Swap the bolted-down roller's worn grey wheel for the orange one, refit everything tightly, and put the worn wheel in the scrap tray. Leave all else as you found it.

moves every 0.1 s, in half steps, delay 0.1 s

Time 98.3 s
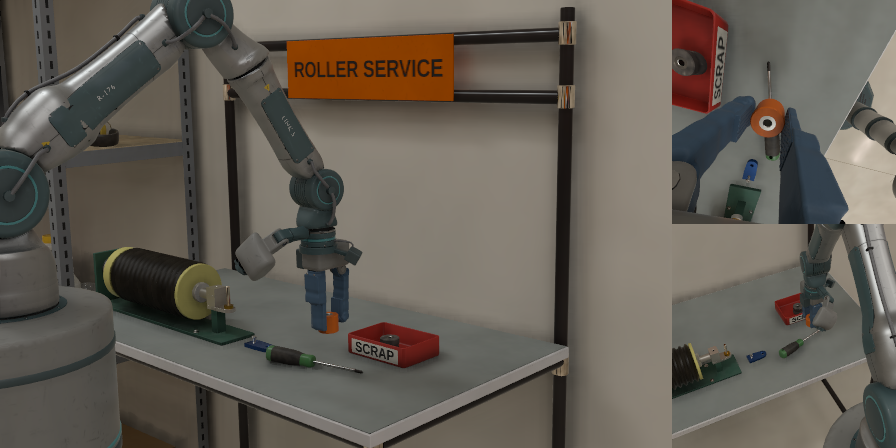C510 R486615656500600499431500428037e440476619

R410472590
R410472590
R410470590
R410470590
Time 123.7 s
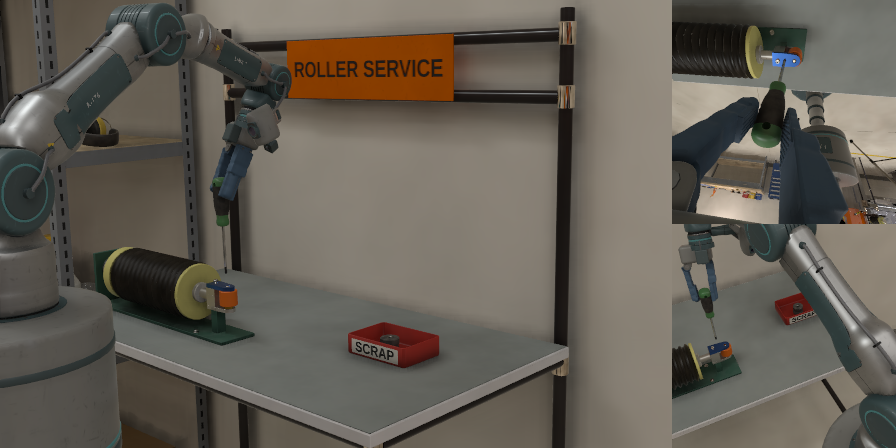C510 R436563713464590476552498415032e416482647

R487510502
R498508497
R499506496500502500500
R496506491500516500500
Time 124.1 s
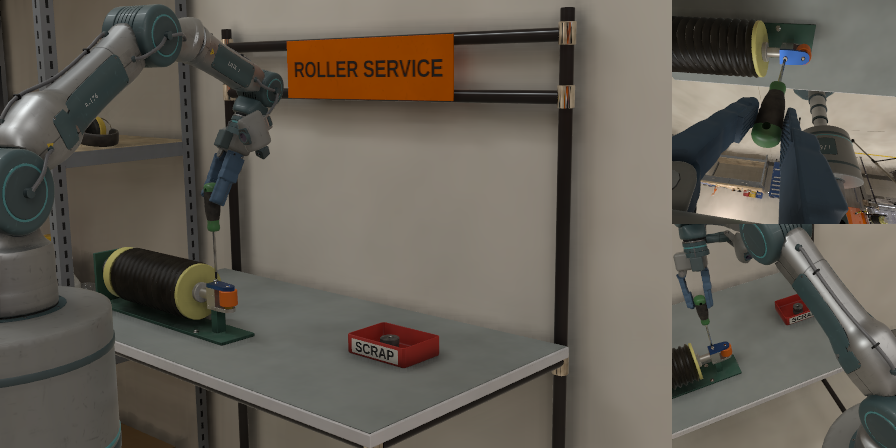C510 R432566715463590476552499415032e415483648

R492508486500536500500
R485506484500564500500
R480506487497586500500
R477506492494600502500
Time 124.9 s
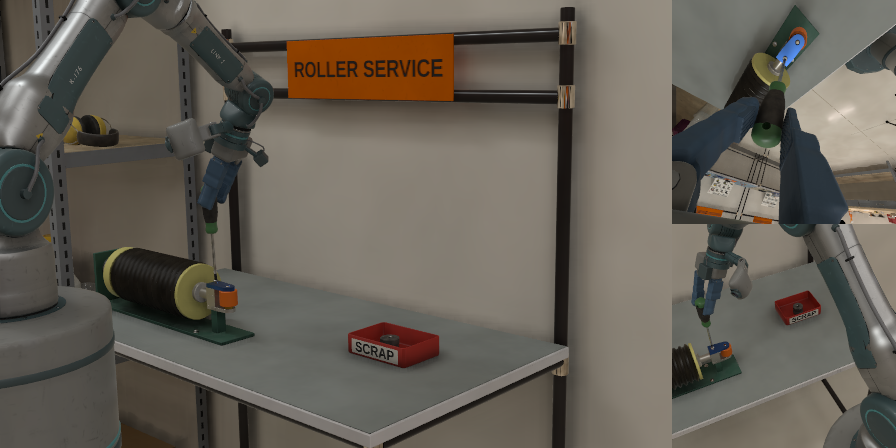C510 R427567713461590521456502410032e410461629

R485508514496604505500
R488506514498598504500
R494506515499592506500
R496506515500580507500
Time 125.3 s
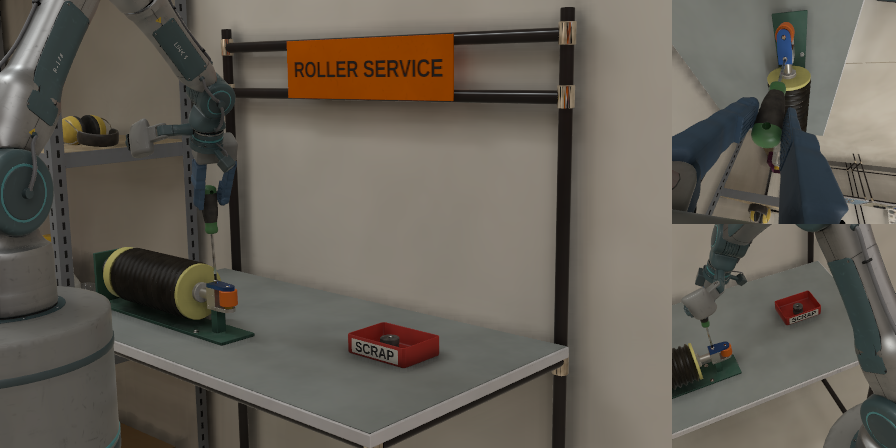C510 R425567717485590542407501464032e400453621

R500506513502568506500
R500504510502558506500
R499504508502554506500
R499504508502552506500
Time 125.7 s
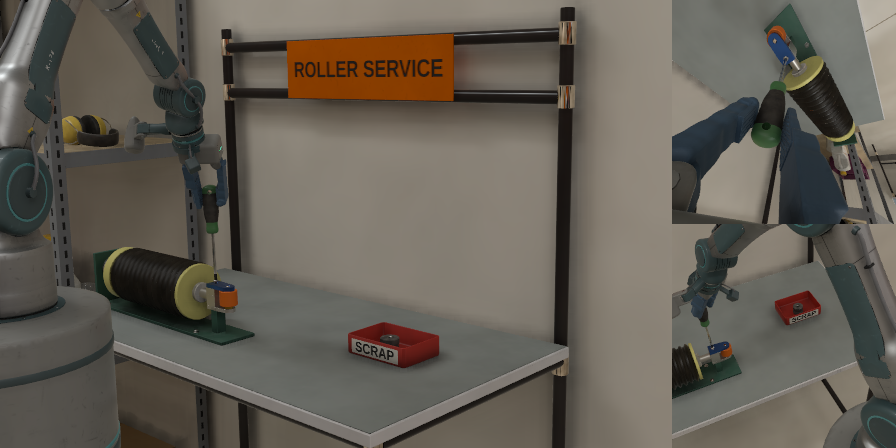C510 R425568720508590544401501516032e394451621

R498504511504552505500
R498504511504552505500
R500504513504558505500
R504504512504564505500
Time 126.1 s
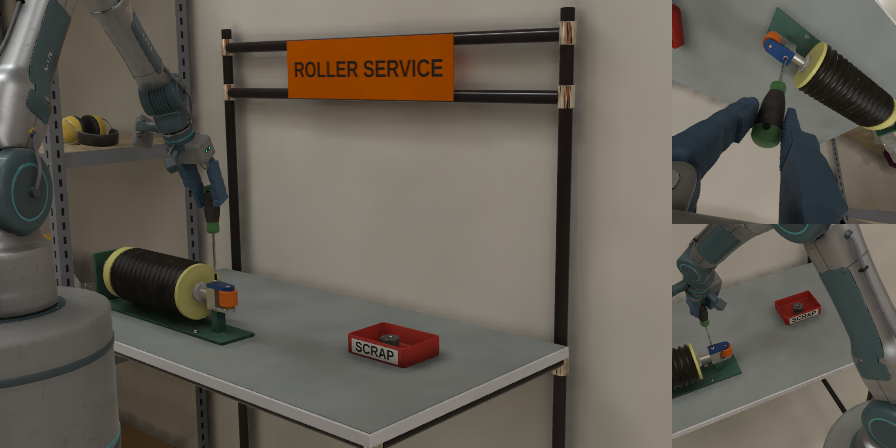C510 R427568722523590537415500552032e390452624

R508506511504576502500
R513506510504592502500
R519506508506602501500
R522506503507604500500
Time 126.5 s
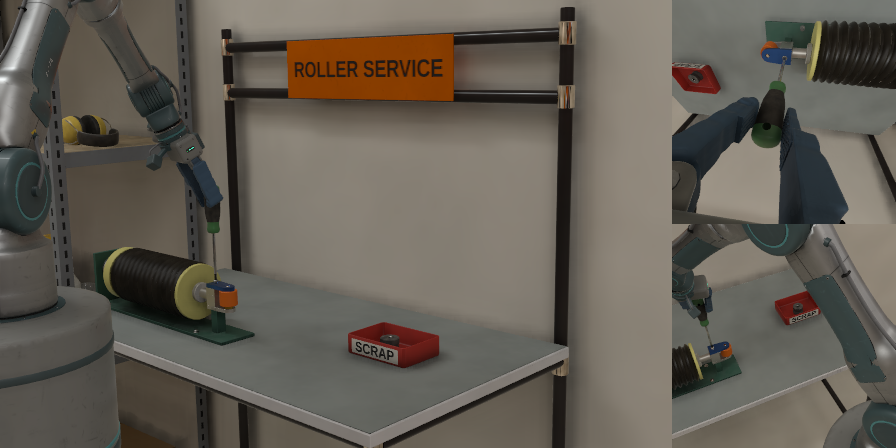C510 R429567724540590518456501590032e387458633

R525506496507606500500
R524506492506606498500
R520506487505604496500
R517506482505604496500
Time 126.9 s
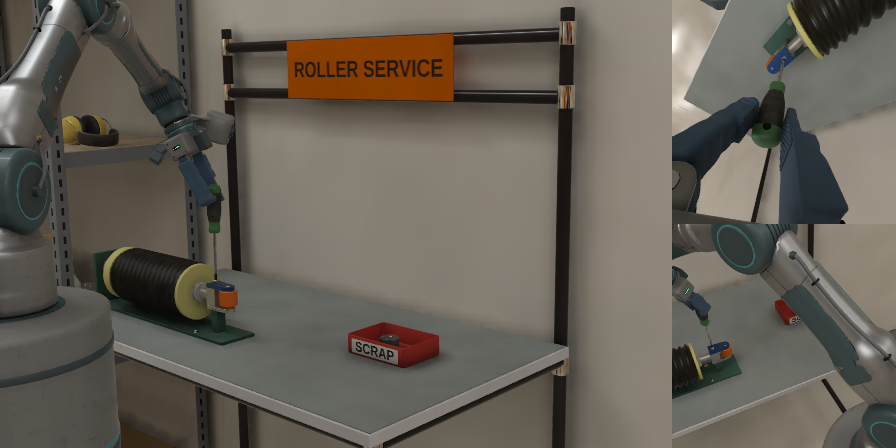C510 R433567724542590485531501595032e390471647

R514506479505600496500
R509506478504592495500
R503506480501574494500
R498506484501550494500
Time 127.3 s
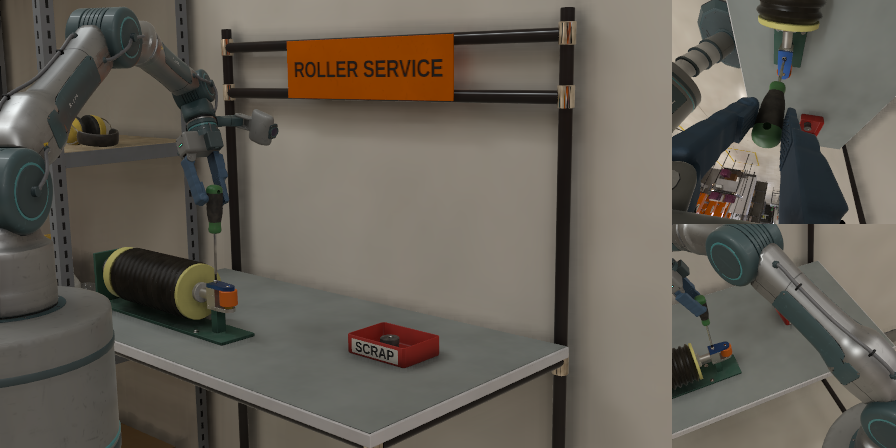C510 R435567721522590462586500551032e397484656

R496506488500526497500
R497506492500510497500
hold
hold
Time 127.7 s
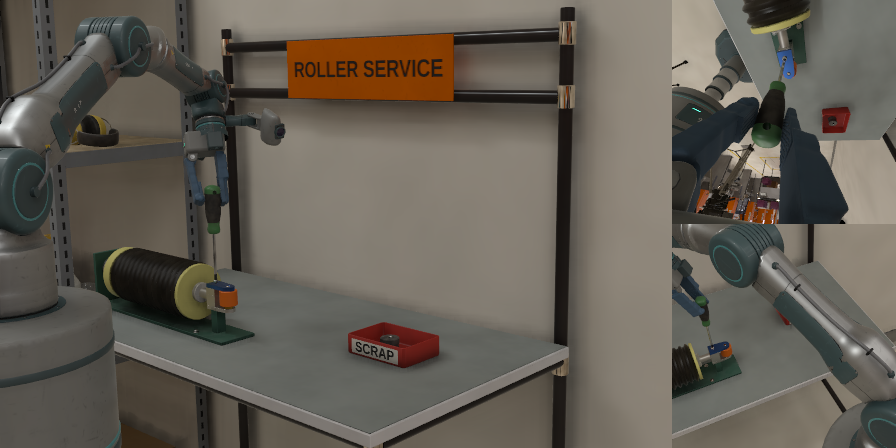C510 R434567719514590458596498529032e400487657

R499504496
R499496496500496500500
R500488497500488500500
R500482500500462500500
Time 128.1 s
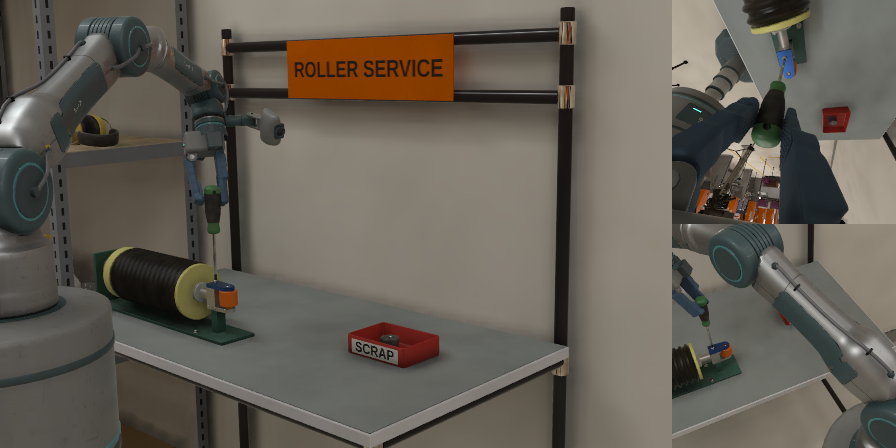C510 R434567719515590458595498530032e400487656

R497482502500432500500
R490488507502404499500
R489492508502388499500
R488494507502382499500
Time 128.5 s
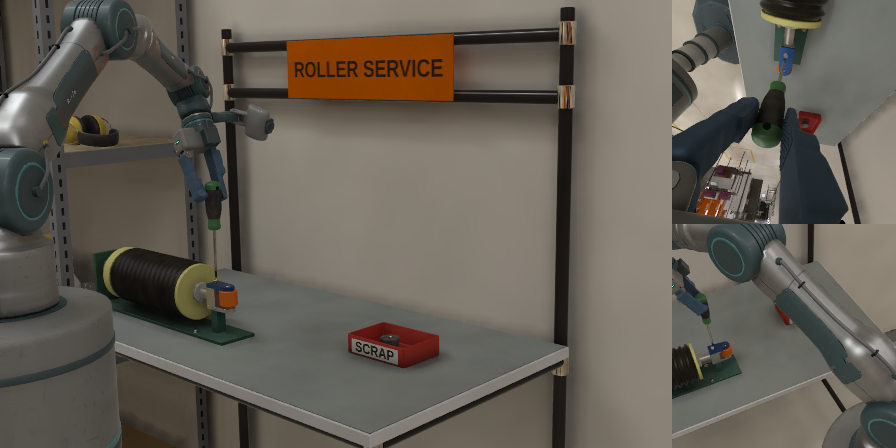C510 R434565720532589468573499568032e394477652

R486494505501380502500
R486496501501380502500
R485496496501384502500
R487496490501394502500
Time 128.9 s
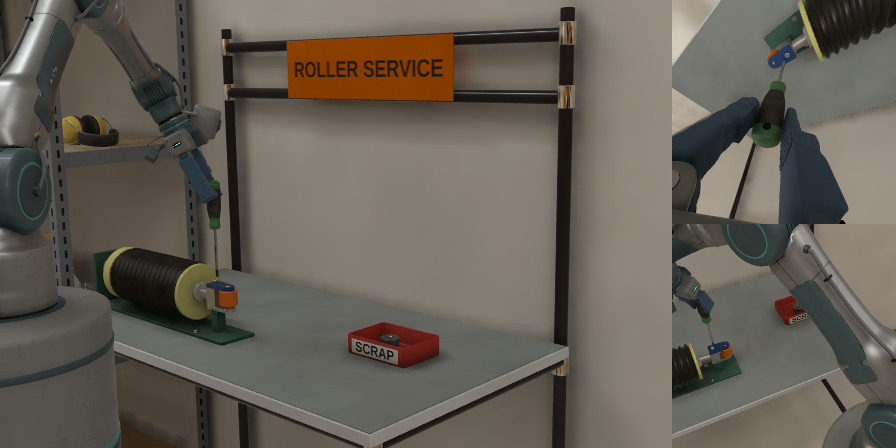C510 R431565722545589504494499600032e387460637

R490494490500402503500
R493494490498414501500
R497496490500428500500
R499496488500438500500
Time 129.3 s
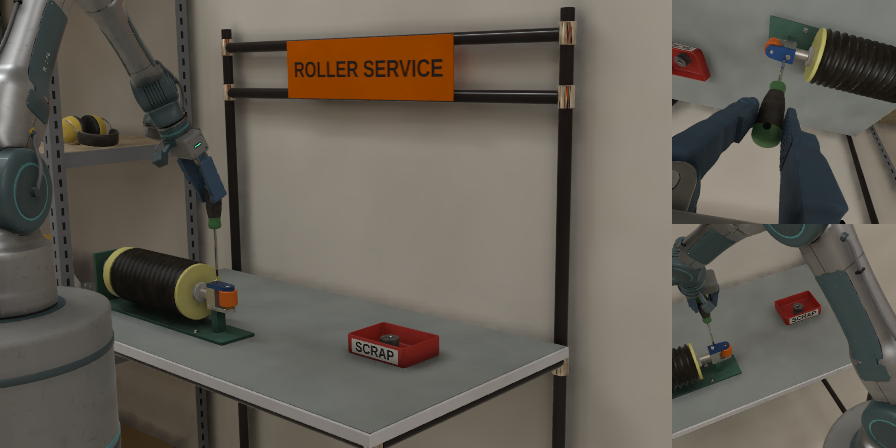C510 R429565720531589533428499570032e389452624

R500496490500444500500
R499496488499446498500
R499498488499444498500
R500498487497442500500
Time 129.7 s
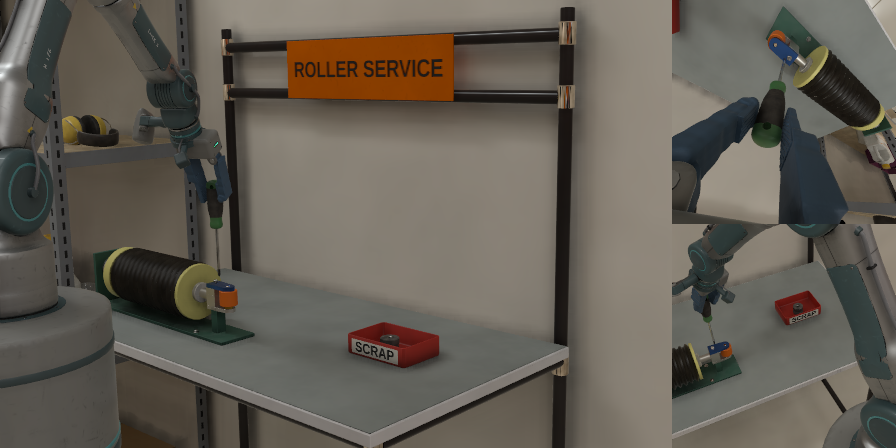C510 R428565719514589543406499534032e393450619

R502498489498436501500
R500498487500428500500
R502498486500420500500
R505496484499404498500
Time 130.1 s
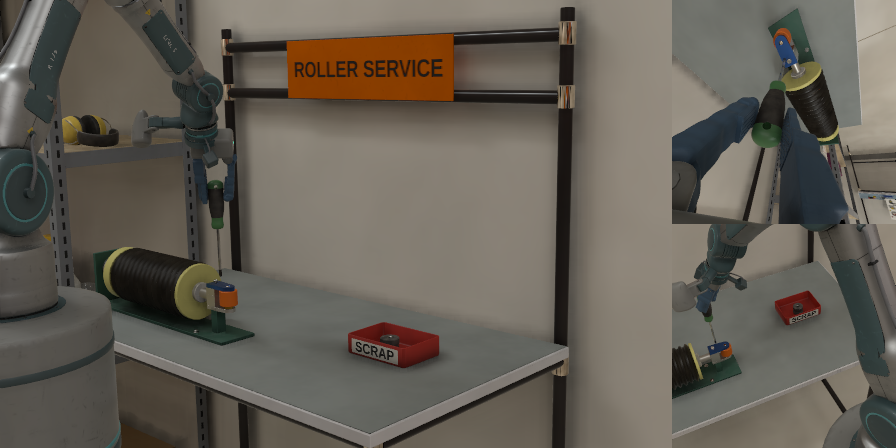C510 R428565717493589544401498487032e399451619

R510498483497388500500
R512500483497380500500
R515500486500380500500
R516498488500380500500
